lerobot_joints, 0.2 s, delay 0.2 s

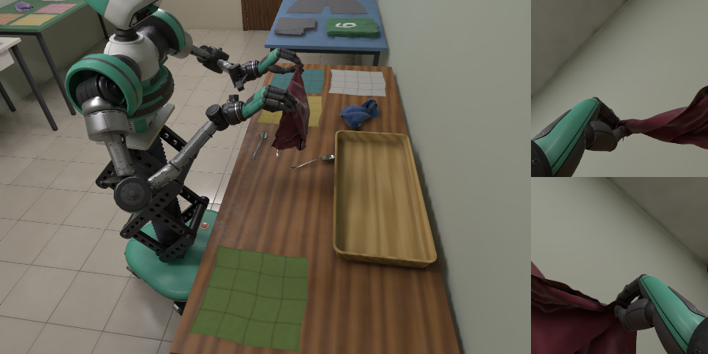R joints 29 42 -42 128 132 54 -100, 547 -123 1149, 95 3 -31, 31 -1 95, 0, tips 15 48 121, 19 59 126, 4 57 124, -13 53 122, -28 55 109. L joints 39 46 -52 128 133 62 -98, 548 122 1151, 95 1 -31, -31 0 -95, 0, tips 18 -51 120, 16 -61 126, 4 -48 123, -13 -49 122, -27 -51 110. Torso joints 293. Base. Camera 626 -1031 1680, -13 74 -66, 99 15 -3
{"right_j1.pos": 29.0, "right_j2.pos": 41.9, "right_j3.pos": -42.0, "right_j4.pos": 128.3, "right_j5.pos": 131.6, "right_j6.pos": 54.1, "right_j7.pos": -100.4, "right_grip.pos": 0, "right_thumb_x.pos": 14.5, "right_thumb_y.pos": 47.6, "right_thumb_z.pos": 120.5, "right_index_x.pos": 19.1, "right_index_y.pos": 59.4, "right_index_z.pos": 125.5, "right_middle_x.pos": 3.8, "right_middle_y.pos": 56.9, "right_middle_z.pos": 124.1, "right_ring_x.pos": -12.5, "right_ring_y.pos": 53.1, "right_ring_z.pos": 121.8, "right_little_x.pos": -27.6, "right_little_y.pos": 55.2, "right_little_z.pos": 109.5, "left_j1.pos": 38.6, "left_j2.pos": 45.8, "left_j3.pos": -51.9, "left_j4.pos": 128.0, "left_j5.pos": 133.4, "left_j6.pos": 62.2, "left_j7.pos": -97.7, "left_grip.pos": 0, "left_thumb_x.pos": 18.1, "left_thumb_y.pos": -51.1, "left_thumb_z.pos": 120.3, "left_index_x.pos": 15.8, "left_index_y.pos": -60.8, "left_index_z.pos": 126.5, "left_middle_x.pos": 4.5, "left_middle_y.pos": -48.4, "left_middle_z.pos": 122.8, "left_ring_x.pos": -12.6, "left_ring_y.pos": -49.0, "left_ring_z.pos": 121.6, "left_little_x.pos": -27.1, "left_little_y.pos": -51.4, "left_little_z.pos": 109.6, "t1.pos": 293.3, "forward.pos": 0.0, "left.pos": 0.0, "turn_left.pos": 0.0}

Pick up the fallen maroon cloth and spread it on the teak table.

{"right_j1.pos": 25.8, "right_j2.pos": 38.6, "right_j3.pos": -42.6, "right_j4.pos": 127.7, "right_j5.pos": 125.7, "right_j6.pos": 55.9, "right_j7.pos": -94.5, "right_grip.pos": 0, "right_thumb_x.pos": 18.9, "right_thumb_y.pos": 68.6, "right_thumb_z.pos": 109.1, "right_index_x.pos": 19.8, "right_index_y.pos": 40.4, "right_index_z.pos": 117.9, "right_middle_x.pos": 4.0, "right_middle_y.pos": 51.2, "right_middle_z.pos": 121.5, "right_ring_x.pos": -12.5, "right_ring_y.pos": 53.7, "right_ring_z.pos": 121.8, "right_little_x.pos": -27.5, "right_little_y.pos": 55.6, "right_little_z.pos": 109.5, "left_j1.pos": 40.5, "left_j2.pos": 41.9, "left_j3.pos": -52.2, "left_j4.pos": 128.5, "left_j5.pos": 134.2, "left_j6.pos": 67.6, "left_j7.pos": -103.3, "left_grip.pos": 1, "left_thumb_x.pos": 18.9, "left_thumb_y.pos": -70.3, "left_thumb_z.pos": 109.1, "left_index_x.pos": 19.2, "left_index_y.pos": -38.0, "left_index_z.pos": 117.1, "left_middle_x.pos": 4.4, "left_middle_y.pos": -45.3, "left_middle_z.pos": 121.0, "left_ring_x.pos": -12.6, "left_ring_y.pos": -48.9, "left_ring_z.pos": 121.6, "left_little_x.pos": -27.0, "left_little_y.pos": -51.3, "left_little_z.pos": 109.6, "t1.pos": 293.3, "forward.pos": 0.0, "left.pos": 0.0, "turn_left.pos": 0.0}
